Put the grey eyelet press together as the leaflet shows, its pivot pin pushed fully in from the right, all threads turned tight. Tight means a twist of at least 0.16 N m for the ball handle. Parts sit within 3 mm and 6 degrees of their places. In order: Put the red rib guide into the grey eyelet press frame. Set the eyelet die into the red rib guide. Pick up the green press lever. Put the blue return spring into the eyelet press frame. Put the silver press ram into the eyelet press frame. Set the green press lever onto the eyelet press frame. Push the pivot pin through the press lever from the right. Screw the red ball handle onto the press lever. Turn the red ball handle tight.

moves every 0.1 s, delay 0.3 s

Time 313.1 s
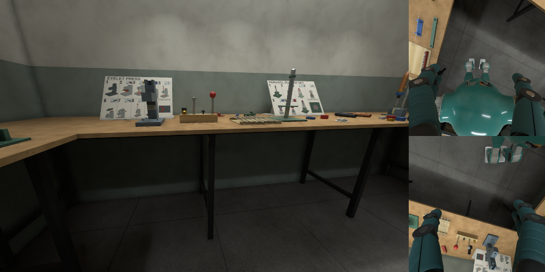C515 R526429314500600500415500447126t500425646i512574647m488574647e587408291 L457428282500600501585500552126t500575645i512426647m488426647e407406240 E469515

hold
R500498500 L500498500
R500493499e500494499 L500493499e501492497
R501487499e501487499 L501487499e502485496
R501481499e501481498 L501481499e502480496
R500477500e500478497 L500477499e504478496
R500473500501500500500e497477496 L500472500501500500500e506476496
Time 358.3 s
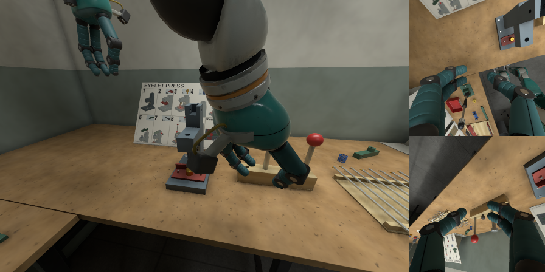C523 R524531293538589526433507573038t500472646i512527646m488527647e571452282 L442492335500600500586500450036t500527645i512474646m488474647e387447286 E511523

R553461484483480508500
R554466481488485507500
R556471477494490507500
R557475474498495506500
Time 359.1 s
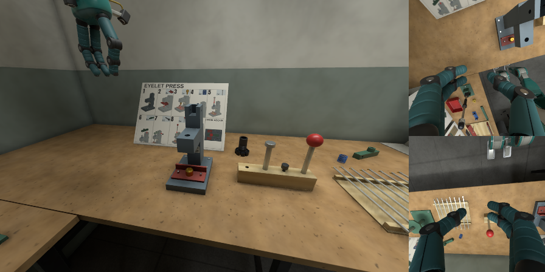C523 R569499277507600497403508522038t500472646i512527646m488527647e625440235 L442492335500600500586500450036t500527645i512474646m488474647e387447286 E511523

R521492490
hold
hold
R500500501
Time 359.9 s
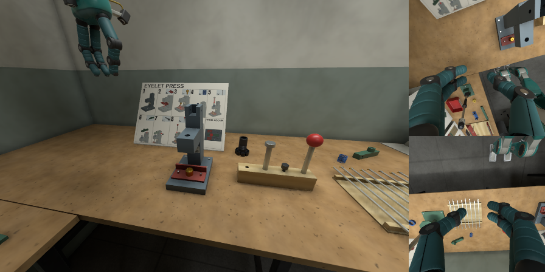C523 R591491266500600500402500519038t500472646i512527646m488527647e631440204 L442492335500600500586500450036t500527645i512474646m488474647e387447286 E511523

B513486476
B517481468
B520477462
B523473455
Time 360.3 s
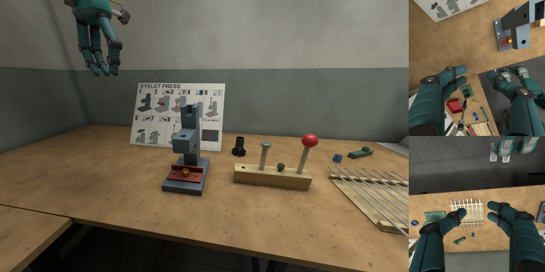C523 R591491266501600500402501519038t500472646i512527646m488527647e632440204 L442492335501600500586500450036t500527645i512474646m488474647e388447286 E511523

B526470450
B529467445
B531464441
B532462437
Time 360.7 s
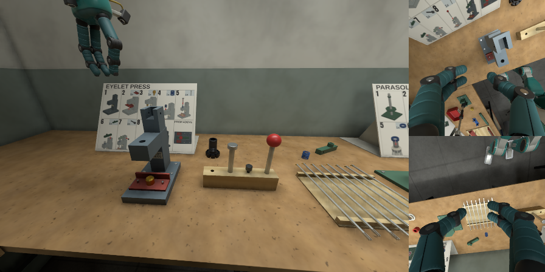C523 R591491266501600500402501519038t500472646i512527646m488527647e631440204 L442492335500600500586500450036t500527645i512474646m488474647e387447286 E511523

B532461435
B533461435
R500500499 B533460435
B532461437
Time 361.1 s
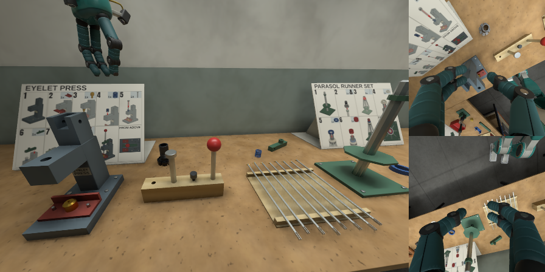C523 R591491266501600500402501519038t500472646i512527646m488527647e631439204 L442492335500600500586500450036t500527645i512474646m488474647e387447286 E511523

B531463439
B530465442
B528468446
B525471451
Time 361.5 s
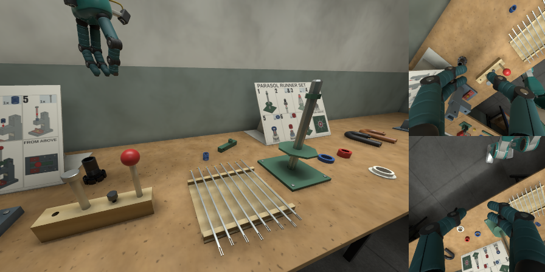C523 R591491266500600500402500519038t500472646i512527646m488527647e631439204 L442492335500600500586500450036t500527645i512474646m488474647e387447286 E511523

B522475457
B519478464
B515483471
B511488479
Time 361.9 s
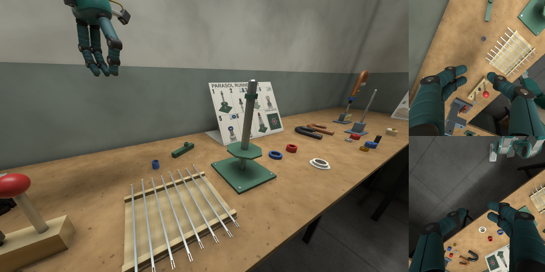C523 R591491266500600500402500519038t500472646i512527646m488527647e631439204 L442492335500600500586500450036t500527645i512474646m488474647e387447286 E511523

B507493487
hold
hold
hold
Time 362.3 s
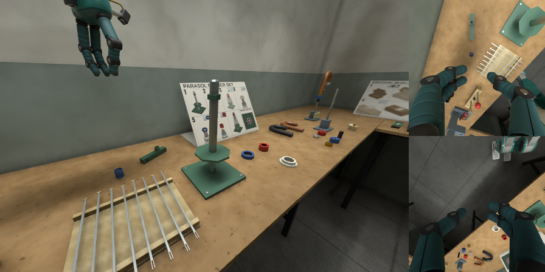C523 R591491266500600500402500519038t500472646i512527646m488527647e631439204 L442492335500600500586500450036t500527645i512474646m488474647e387447286 E511523

hold
hold
L501511506
L502524511
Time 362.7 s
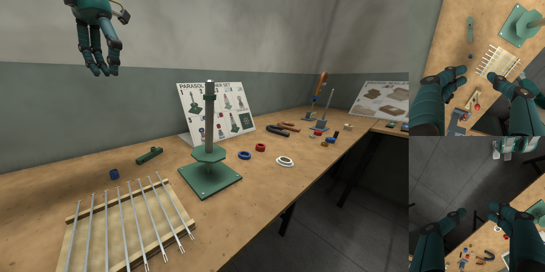C523 R591491266500600500402500519038t500472646i512527646m488527647e631440204 L442492335500600500586500450036t500527645i512474646m488474647e387447286 E511523

L503540518
L505551524
L505558527500499500500
L505559528
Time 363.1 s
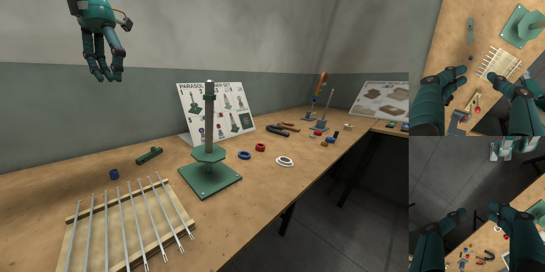C523 R591491266500600500402500519038t500472646i512527646m488527647e631440204 L442497338500600500586500450036t500527645i512474646m488474647e388450287 E511523

L505559528e521526515
L505559528
L505558524
L503557517
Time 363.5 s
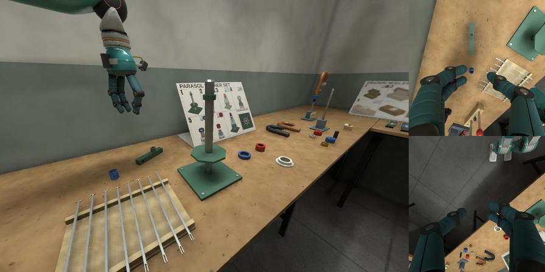C523 R591491266500600500402500519038t500472646i512527646m488527647e631440204 L445521349500600499587499450036t500527645i512474646m488474647e394461294 E511523

L501545510
L500531504
L500515501
L500505500
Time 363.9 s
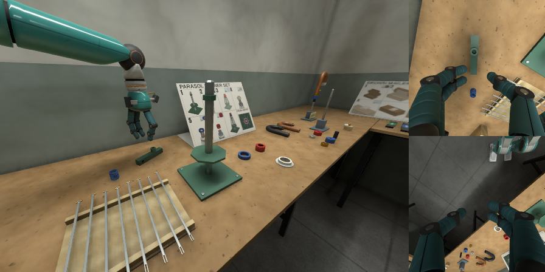C523 R591491266500600500402500519038t500472646i512527646m488527647e631440204 L446546359500600499587500450036t500527645i512474646m488474647e405474299 E511523

hold
L500500500
hold
hold
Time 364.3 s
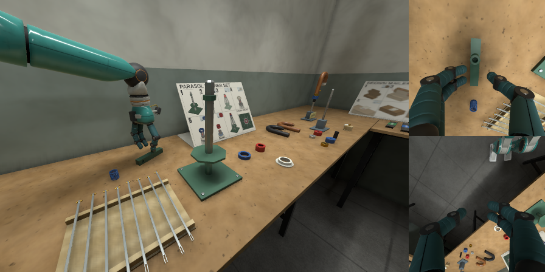C523 R591491266500600500402500519038t500472646i512527646m488527647e631440204 L447554360500600500587500450036t500527645i512474646m488474647e407479299 E511523

L501505506500499500500
L502510511
L503514509
L501516504
L500516500500500500500
L500515499
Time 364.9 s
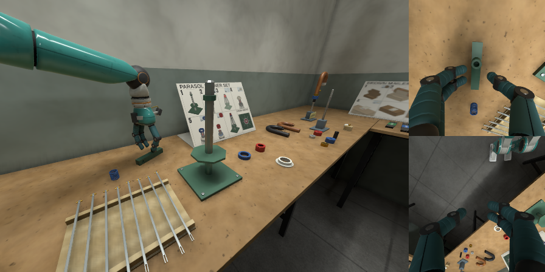C523 R591491266500600500402500519038t500472646i512527646m488527647e631440204 L447556363500600500587500451036t500527645i512474646m488474647e410480300 E511523

L500508500
L500503501
hold
Lt500496500i500505500m500505500
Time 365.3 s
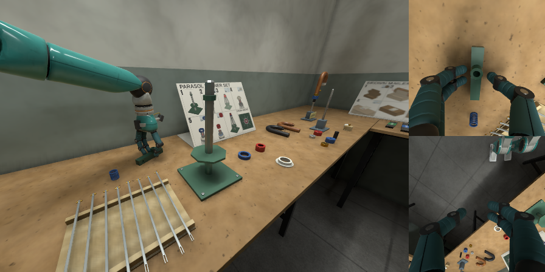C523 R591491266500600500402500519038t500472646i512527646m488527647e631440204 L447563364500600500587500451036t500527645i512474646m488474647e413484300 E511523

hold
Lt500496500m500505500
Lt500496500i500505500m500505500
Lt500496500m500505500
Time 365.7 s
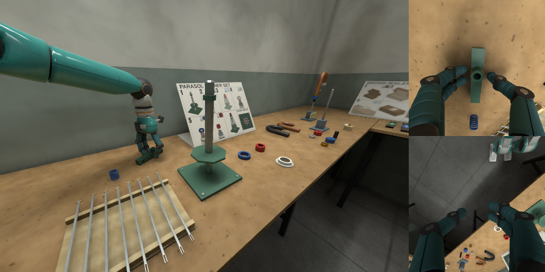C523 R591491266500600500402500519038t500472646i512527646m488527647e631440204 L447564364500600500587500451034t500526645i512475646m488475647e413485300 E511523

Lt500496500i500505500m500505500
Lt500496500i500505500m500505500
Lt500496500i500505500m500501500
Lt500498500i500499500
